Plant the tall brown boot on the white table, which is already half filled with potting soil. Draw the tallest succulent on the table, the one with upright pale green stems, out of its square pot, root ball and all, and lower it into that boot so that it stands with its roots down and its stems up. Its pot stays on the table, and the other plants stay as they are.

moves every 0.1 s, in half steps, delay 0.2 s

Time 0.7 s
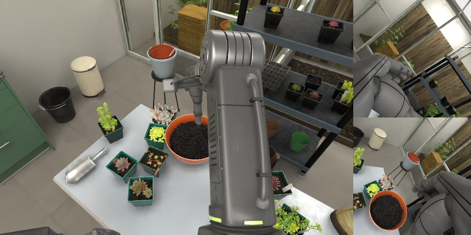C548 R511590340493600504486495599080t513490603i518589604m503590605r489590602l476588586e515586252 L372598372599492512511488401081t513510603i518411604m503411605r489410602l476412586e313666313

R559588595508506530500e580598579 L499498498
R552606610508508533500e577616593
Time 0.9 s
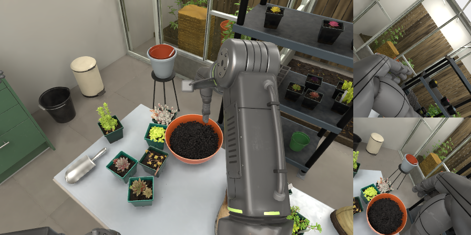C548 R516595346485599506489492599080t513490603i518589604m503590605r489590602l476588586e521593257 L372598372599492512511488401081t513510603i518411604m503411605r489410602l476412586e313666313

R540624625507508536500e569630606
R522642637504508538500e555644617
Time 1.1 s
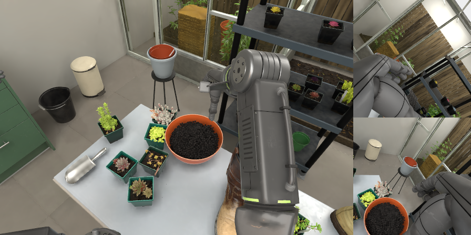C548 R521603355476597508491489599080t513490603i518589604m503590605r489590602l476588586e528601264 L372598373599492512511488401081t513510603i518411604m503411605r489410602l476412586e313666313

R497658646502508539500e536654625
R466668653501506540500e514660633
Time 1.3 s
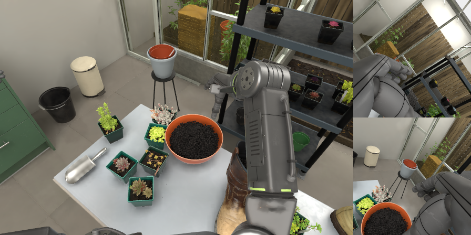C548 R524614365466593510495487599080t513490603i518589604m503590605r489590602l476588586e533612274 L372598373599492512511488401081t513510603i518411604m503411605r489410602l476412586e313666313

R435674654498506540500e491662634
R404674651495504539500
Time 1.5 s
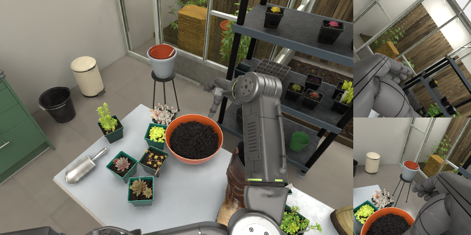C548 R522627378455589511498487599080t513490603i518589604m503590605r489590602l476588586e535625284 L372598373599492512511488401081t513510603i518411604m503411605r489410602l476412586e313666313

R373670645494502538500
R345660635493500536500e421644626
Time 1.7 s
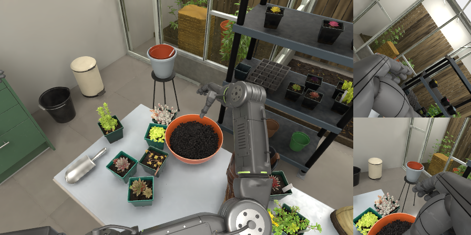C548 R516642391445583510501489599080t513490603i518589604m503590605r489590602l476588586e533638295 L372598373599492512511488401081t513510603i518411604m503411605r489410602l476412586e313666313

R322648619492498532500e403634618
R307630600493496529500e392622604
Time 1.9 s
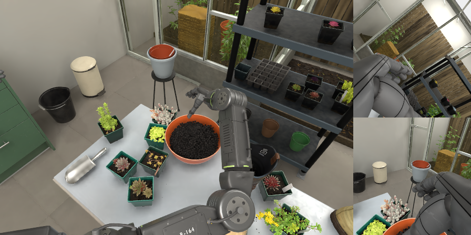C548 R504655402437577508501491600080t513490603i518589604m503590605r489590602l476588586e528650305 L372598373599492512511488401081t513510603i518411604m503411605r489410602l476412586e312666313

R301612583492496524500e385604591
R303594565491496523500e384586578
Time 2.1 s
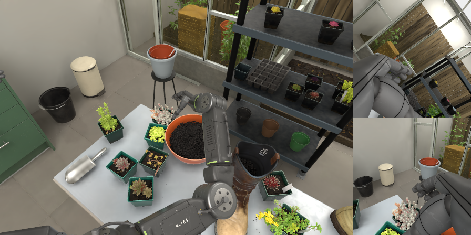C548 R489667411430572505501494600080t513490603i518589604m503590605r489590602l476588586e520660315 L372598373599492512511488401081t513510603i518411604m503411605r489410602l476412586e312666313

R310574548493494519500e386570564
R326558535494494516500e395556551
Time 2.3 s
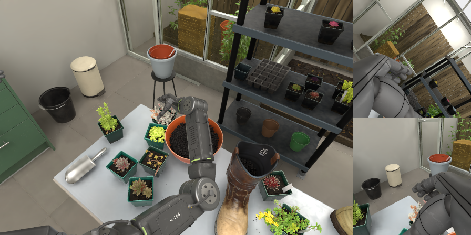C548 R473675418426567502500497600080t513490603i518589604m503590605r489590602l476588586e510668321 L372598373599492512511488401081t513510603i518411604m503411605r489410602l476412586e313666313

R349542522497494514500e409544540
R376530513498496511500e424532530
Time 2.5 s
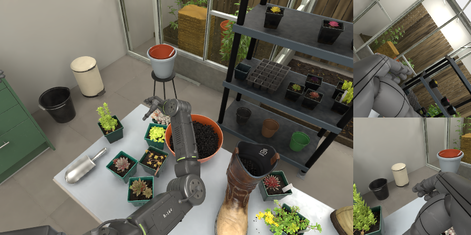C548 R459680421422563499498499600080t513490603i518589604m503590605r489590602l476588586e502673326 L372598373599492512511488401081t513510603i518411604m503411605r489410602l476412586e313666313

R410518505e443524519
R443510502498498504500e463512513
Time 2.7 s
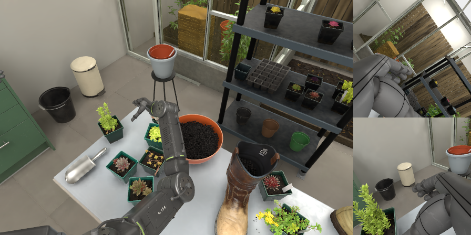C548 R447683423420560497496499600080t513490603i518589604m503590605r489590602l476588586e495676328 L372598373599492512511488401081t513510603i518411604m503411605r489410602l476412586e313666313

hold
R489500498
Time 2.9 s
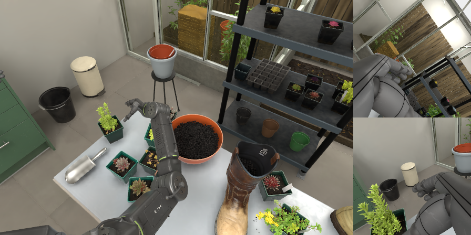C548 R442684423420559497496500600080t513490603i518589604m503590605r489590602l476588586e492677329 L372598373599492512511488401081t513510603i518411604m503411605r489410602l476412586e313666313

hold
hold
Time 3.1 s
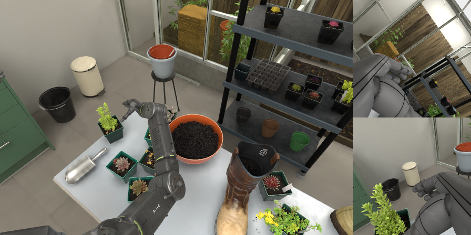C548 R440685423419559496495500600080t513490603i518589604m503590605r489590602l476588586e491678330 L372598373599492512511488401081t513510603i518411604m503411605r489410602l476412586e313666313

hold
hold
hold
R499496496
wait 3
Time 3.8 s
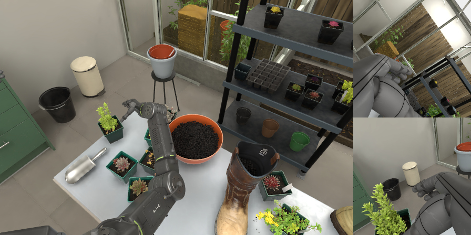C548 R440685423419559496495500600080t513490603i518589604m503590605r489590602l476588586e491678330 L372598373599492512511488401081t513510603i518411604m503411605r489410602l476412586e313666313

R486500507502494499500t500504501i500496501m500496500r500496500l500497502
R469504518501488497500i500495501m500495500r500495500
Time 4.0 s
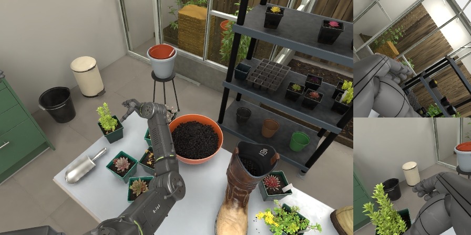C548 R440684423419559496495500600080t513490603i518589604m503590605r489590602l476588586e491678330 L372598373599492512511488401081t513510603i518411604m503411605r489410602l476412586e313666313

R441508535501478494500t500504501r500496500l500497502
R422512545503472493500t500507501i500497500m500499500
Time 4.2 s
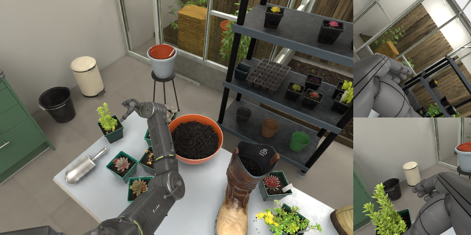C548 R439685424420559494493500600080t513493604i518585605m503586605r490586602l476586587e489677331 L372598372599492512511488401081t513510603i518411604m503411605r489410602l476412586e313666313

R409514540503470493500t500501500i500500501m500499500
R408514528503474493500i500501500
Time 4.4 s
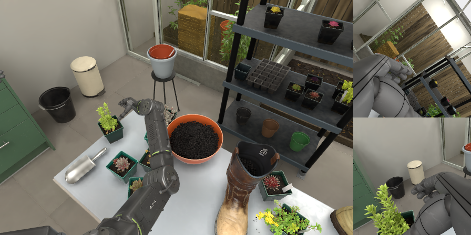C548 R433686428421560488485500599076t513495605i518583605m503585605r490585602l476584588e482673337 L372598373599492512511488401081t513510603i518411604m503411605r489410602l476412586e313666313

R412512509501484494500
R421512493
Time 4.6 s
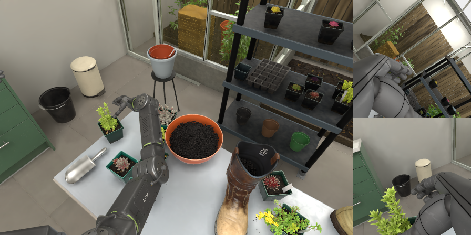C548 R426688431423562482477500597076t513496605i518584606m503585605r490585602l476584588e474667342 L372598373599492512511488401081t513510603i518411604m503411605r489410602l476412586e313666313

R436510487
R452508486
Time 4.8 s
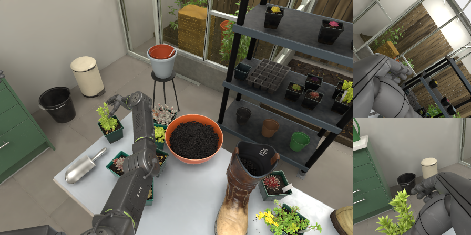C548 R419689431425562479474500596077t513495604i518584605m503584605r490585602l476584588e469666343 L372598373599492512511488401081t513510603i518411604m503411605r489410602l476412586e313666313

R472504490
hold
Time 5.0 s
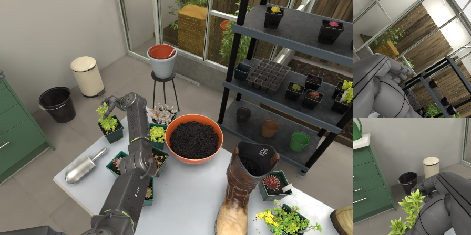C548 R414690430425563479474500596077t513495604i518584605m503584605r490585602l476584588e467667343 L372598372599492512511488401081t513510603i518411604m503411605r489410602l476412586e312666313

hold
Rt500503500i500497500m500497500r500497500l500498501
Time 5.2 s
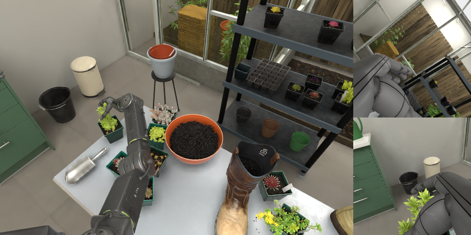C548 R413690429425563479474500596077t513495604i518584605m503584605r490585602l476584588e467668343 L372598373599492512511488401081t513510603i518411604m503411605r489410602l476412586e312666313

Rt500505500i500495500m500495500r500495500l500496502
Rt500505500m500495500r500495500
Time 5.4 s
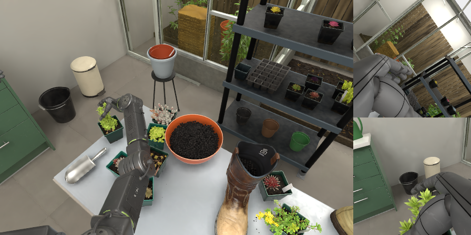C548 R412690429425563479474500597075t513495604i518583605m503584605r490584602l476584588e467668343 L372598373599492512511488401081t513510603i518411604m503411605r489410602l476412586e312666313

Rt500505500i500496500m500495500r500495500l500496502
Rt500499500i500495500m500501500r500495500l500496502
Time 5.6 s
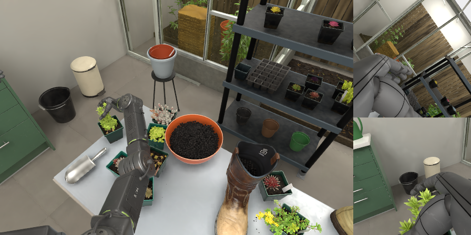C548 R412690429425563480474500597069t513499604i518580605m503581605r490580602l476581589e467668343 L372598373599492512511488401081t513510603i518411604m503411605r489410602l476412586e312666313

Rr500495500l500496502
Ri500496500r500495500l501496501
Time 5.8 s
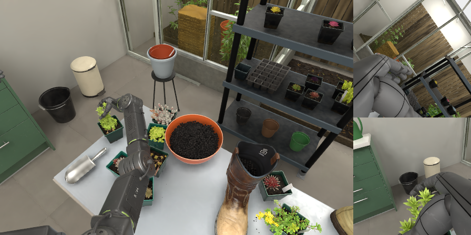C548 R412690429425563480474500597065t513500604i518577605m503579605r490577602l476578591e467668343 L372598373599492512511488401081t513510603i518411604m503411605r489410602l476412586e312666313

Rt500502500i500499500m500499500r500497500
Rt500514501i500495500m500496500
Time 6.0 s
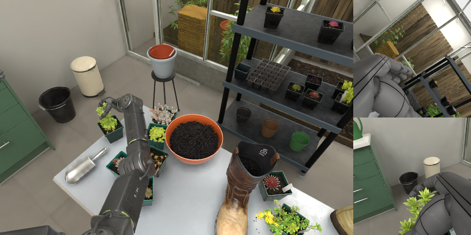C548 R412690429425563479474500597068t513498604i518575605m503582605r490574602l477575592e467668343 L372598373599492512511488401081t513510603i518411604m503411605r489410602l476412586e312666313

Rt501526499i500489500m500492500
Rt502531497i499483499m500491500l499503499
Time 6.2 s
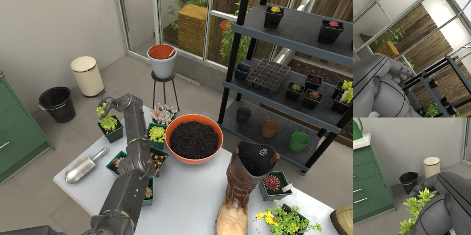C548 R412690429425563479474500597063t513501605i518575605m503580605r490573602l478572593e467668343 L372598373599492512511488401081t513510603i518411604m503411605r489410602l476412586e312666313

Rt501526497i499481499
Rt501525496i499476497m500487499r500496500l499499499
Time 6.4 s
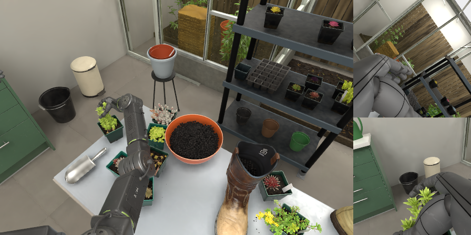C548 R412690429425563480474500597056t513508605i518576605m503578605r490573602l478572593e467668343 L372598372599492512511488401081t513510603i518411604m503411605r489410602l476412586e312666313

Rl499499499
Rl499500499
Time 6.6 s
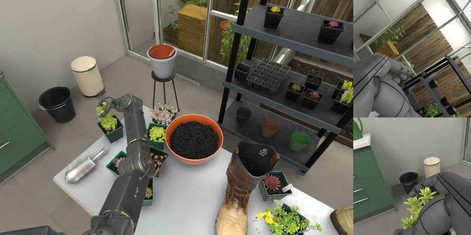C548 R412690429425563480474500597054t513509604i519575605m503578605r490572602l478571593e467668343 L372598372599492512511488401081t513510603i518411604m503411605r489410602l476412586e312666313

Rt502524496l499502498
hold
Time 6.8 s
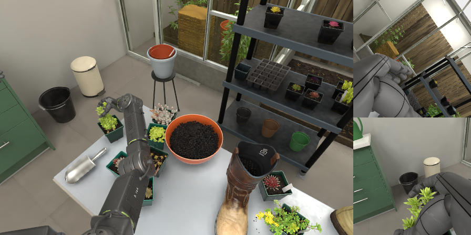C548 R412690429425563480474500597053t512510604i520574605m503578605r490569602l478568593e467668343 L372598372599492512511488401081t513510603i518411604m503411605r489410602l476412586e312666313

R501496497 L502496499
R501488497e497484502 L502488499e503490501
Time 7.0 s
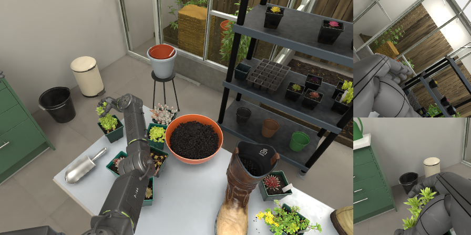C548 R412690429425563480474500596053t512510604i520573605m502578605r490569602l477569592e467668343 L372598372599492512511488401081t513510603i518411604m503411605r489410602l476412586e312666313

R501476497e497472502 L501476497e502478499
R499460496e497456502 L502462496e502464499
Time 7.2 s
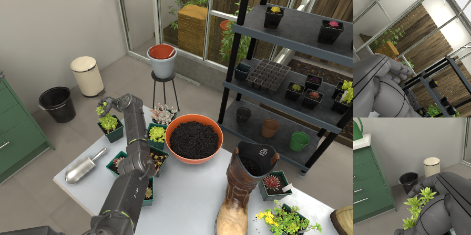C548 R412690429425563480474500597052t512510604i520572605m502578605r490569602l477570591e467667343 L372598373599492512511488401081t513510603i518411604m503411605r489410602l476412586e313666314

R501444494t504524496i497486498m504485498r500499500e497446502 L501448494e500450500
R501432494e498438504 L501436494e502440503
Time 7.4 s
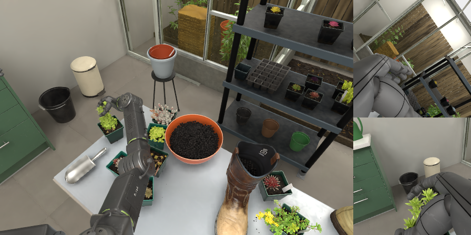C548 R412687430425563480474500597048t512511604i520565605m500579605r489569602l477571591e467665343 L372595373599492512511488401081t513510603i518411604m503411605r489410602l476412586e313663314

R501428494i496491499m504483498e498436504 L499430496e502436506
R501432497e498436504 L501434497e502438503
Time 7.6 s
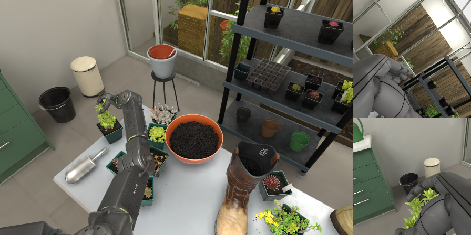C548 R412682429425563480474500597047t513511604i520565605m500579605r489569602l477571591e467660343 L372590373599492512511488401081t513510603i518411604m503411605r489410602l476412586e312659314

R501436497e495438503 L501440497e502442503
R501442497e495440503 L501446497e502448499
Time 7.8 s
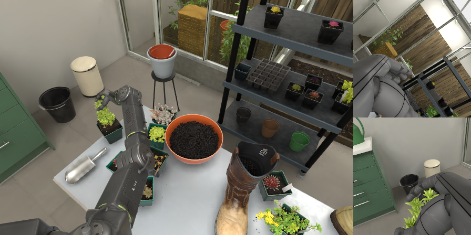C548 R412677429425563479474500597048t513511604i520565605m500579605r489569602l477571591e467656343 L372585373599492512511488401081t513510603i518411604m503411605r489410602l476412586e313653314

R499442496e495440503 L501446497e503448501
R499442496t502523496i496489498m505483498e497440502 L501444497e501446502
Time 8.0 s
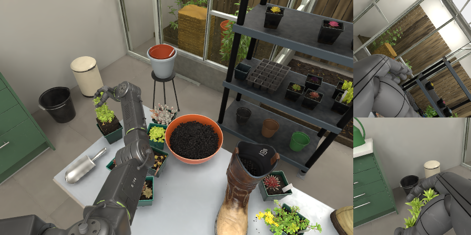C548 R412672429425563479474500597048t513511604i520565605m500579605r489569602l477571591e467651343 L372580373599492512511488401081t513510603i518411604m503411605r489410602l476412586e313649314

R501444494e495442503 L501444497e501446502
R502442496e495440503 L502444496e501446502
